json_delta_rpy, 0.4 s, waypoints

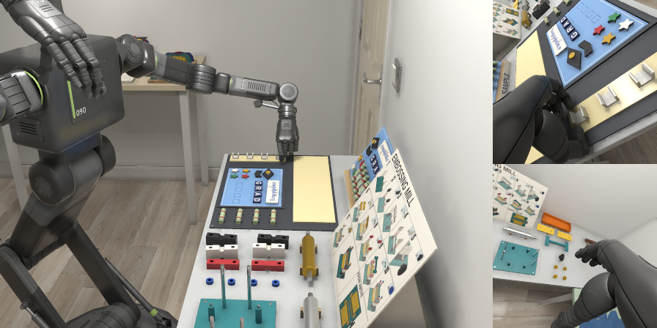R 425 -406 549, -1 0 -100, 100 0 -1, 96, tips 15 -12 123, 21 106 124, 4 106 125, -13 107 122, -28 104 102. L 397 528 0, 0 0 -100, -38 93 0, 15, tips 17 -25 106, 17 -68 108, 6 -43 74, -10 -40 66, -21 -39 60. Base. Camera 1080 -1048 818, -42 80 -44, 89 45 -2

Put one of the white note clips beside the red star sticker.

{"right": {"position": {"x": -0.6, "y": 0.0, "z": 0.2}, "rotation": {"roll": 0.0, "pitch": -0.3, "yaw": -0.2}}, "left": {"rotation": {"roll": -0.2, "pitch": -0.2, "yaw": 0.7}, "grip": 0.08, "thumb": {"thumb_x": 0.0, "thumb_y": -5.0, "thumb_z": 0.0}, "index": {"index_x": 0.5, "index_y": 6.3, "index_z": 0.1}, "middle": {"middle_x": 0.0, "middle_y": 0.0, "middle_z": -0.5}, "ring": {"ring_x": -0.1, "ring_y": -0.4, "ring_z": -0.9}, "little": {"little_x": 0.7, "little_y": 0.1, "little_z": -0.3}}}
